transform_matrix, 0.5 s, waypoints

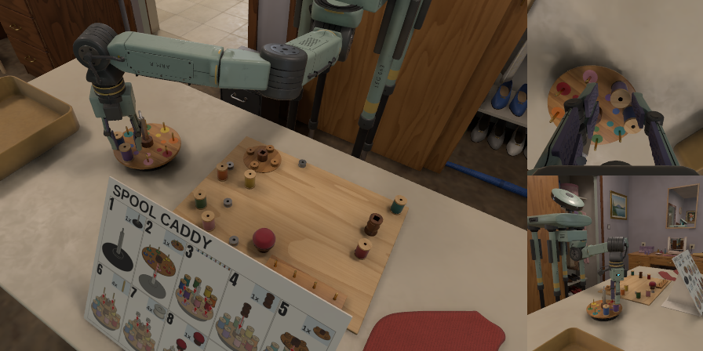R 761 -283 97, 0 -1 -100, 69 -72 0, 44. Base. Camera 1168 325 709, -60 -32 -73, -52 85 5
matrix: 0.721 0.693 0.000 0.761 0.693 -0.721 -0.007 -0.283 -0.005 0.005 -1.000 0.097; gripper: 0.044
base: 0.000 0.000 0.000

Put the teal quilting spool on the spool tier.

matrix: 0.696 0.718 0.000 0.691 0.718 -0.696 -0.002 -0.102 -0.001 0.001 -1.000 0.107; gripper: 0.043
